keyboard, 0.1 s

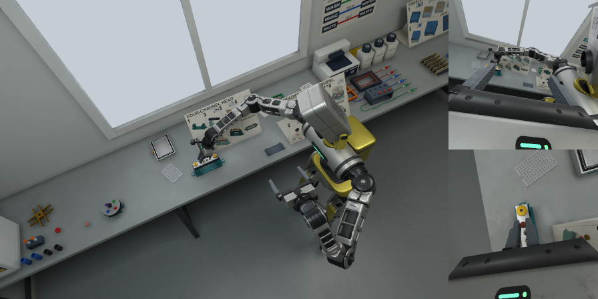R -365 1506 918, -48 85 -20, -39 0 92, 11. L 78 1070 546, -36 25 90, 92 -3 38, 110. Base. Camera 1629, -12 83 54, 99 15 0

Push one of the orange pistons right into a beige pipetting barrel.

R> f4 x11
